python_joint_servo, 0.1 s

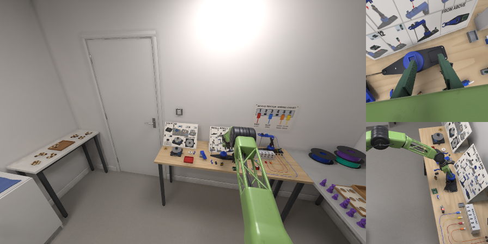R joints 0 71 56 152 -26 25, 1242 -58 127, 49 -21 -85, -9 -98 18, 50. Torso joints 816. Base. Camera 31 212 970, 89 16 -42, 18 -98 0
arm.servo_j([0.007, 1.246, 0.971, 2.649, -0.445, 0.434])
arm.gripper.move(0.050)
torso.move(0.816)
base.move(0.000, 0.000, 0.000)

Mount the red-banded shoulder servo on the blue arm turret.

arm.servo_j([0.028, 1.234, 0.953, 2.742, -0.527, 0.183])
